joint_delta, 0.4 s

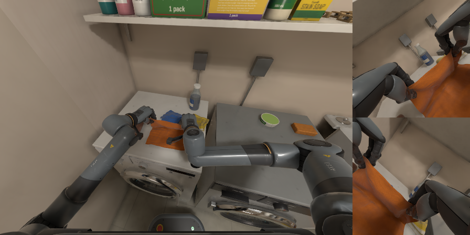R joints 49 51 -81 125 -9 -83 99, 533 -48 940, 44 0 -90, 90 -2 44, 0, tips 16 40 123, 24 49 124, 6 49 125, -13 48 121. L joints 4 34 -22 126 22 -50 14, 564 125 951, 39 -22 -90, -79 43 -44, 0, tips 16 -38 124, 24 -53 125, 6 -51 125, -13 -47 121. Torso joints 659. Base. Head 0 46. Camera 131 0 1415, 70 0 -72, 0 -100 0

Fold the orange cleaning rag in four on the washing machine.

R468487460504399472530500t504526488i499484493m500492496r500501500 L414495502536463571484500t505470487i498520491m500509494r499499500 B500500500
